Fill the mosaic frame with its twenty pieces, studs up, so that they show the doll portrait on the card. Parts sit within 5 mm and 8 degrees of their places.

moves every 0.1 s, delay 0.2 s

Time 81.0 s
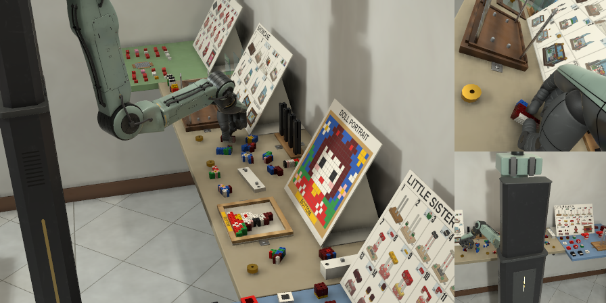C525 R493732767501600502530498595002t523539628i524569630m508553586r487549577e422676681

R501486498m500500496r500500497
R505487487t500507497m500500496r500501497
R510490475500502500500m500500496r500501497
R513492465500512500500
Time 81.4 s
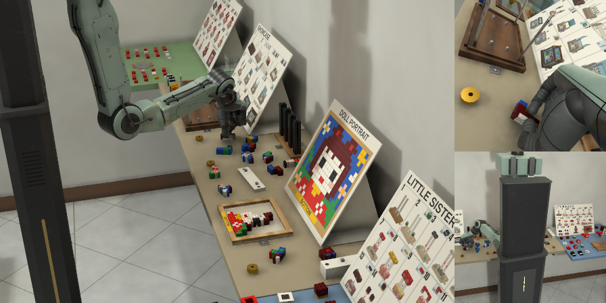C525 R493728767501600502530498595002t523539629i524568631m508553581r487549573e421676681

R515494458500523501500m500501497r500501497
R515494452500531501500
R516495446499536500500
R516496443499538500500m500501499r500501498
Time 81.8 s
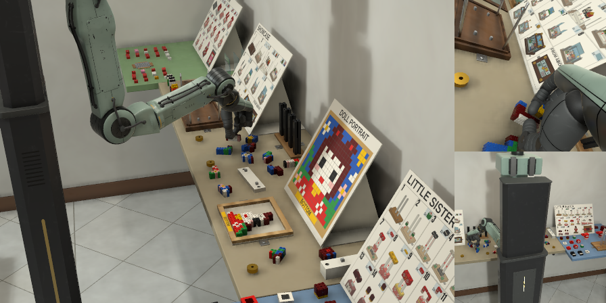C525 R500724747500600503558498581002t522540629i524569631m508554577r487551569e412676674

R515495442499539499500
R513496440499539499500
R512497440499539500500
R511497440499539500500
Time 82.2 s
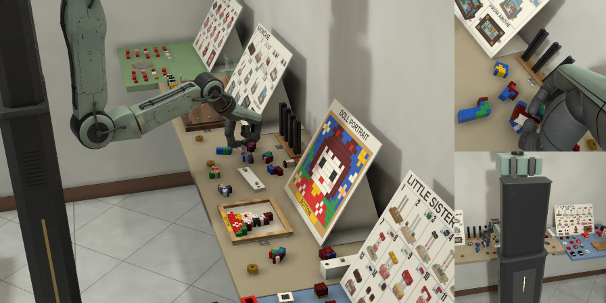C525 R505722724501600503591498542003t522540629i524569631m508554576r487552567e401675669

R510497440498539499500
R509497440498538499500
R508497440499538500500
R507498439499537500500
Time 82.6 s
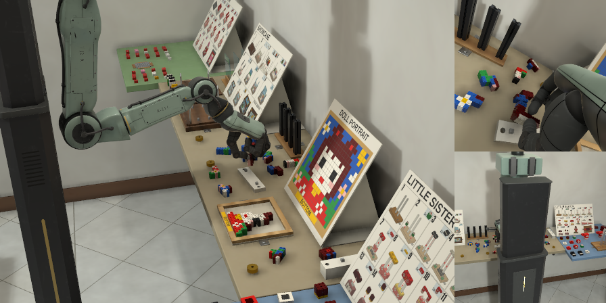C525 R509721694502600502597498478003t522540629i524569631m508554576r487552567e396675669

R506498439498536500500
R505499439498536500500
R505499439498535500500
R504499441498532500500
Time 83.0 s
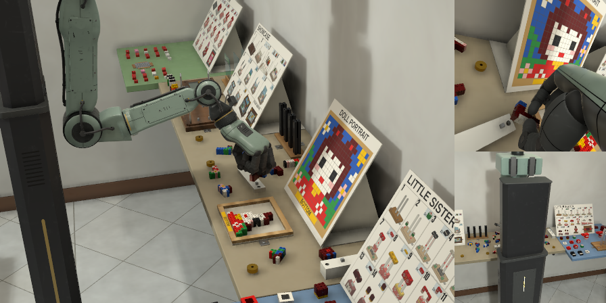C525 R511720671503600502576499435003t522540629i524569631m508554576r487552567e400676673

R502500444498530500500
R501501450498526500500
R501502456498521501500
R500503462498513501500
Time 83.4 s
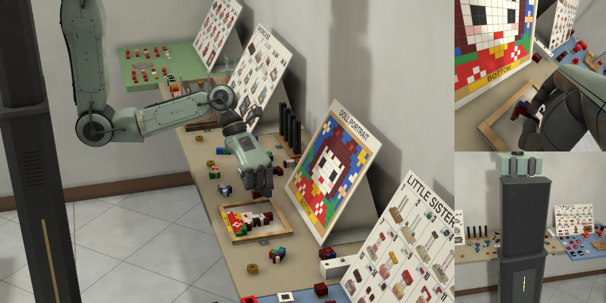C525 R511720645503600501537499407003t522540629i524569631m508554576r487552567e410676675

R500504468498506500500
R500508479
R500511489
R501507496
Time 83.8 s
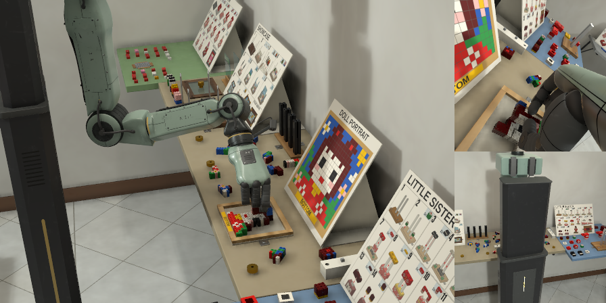C525 R511722630503600499521499402003t522540629i524569631m508554576r487552567e415676674

hold
hold
R500500500
R500500500500501500500
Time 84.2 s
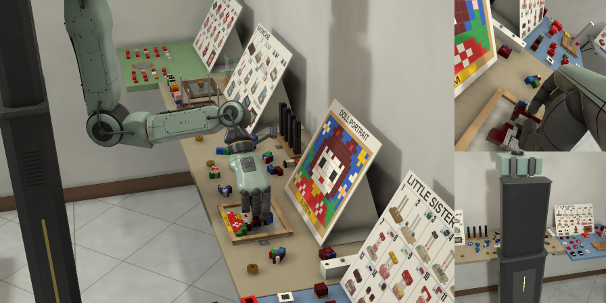C525 R511724628503600498521498402003t522540629i524569631m508554576r487552567e415676674

R499501500501505499500
R499502500501508499500
R500503500501506499500t502506498
R500504500
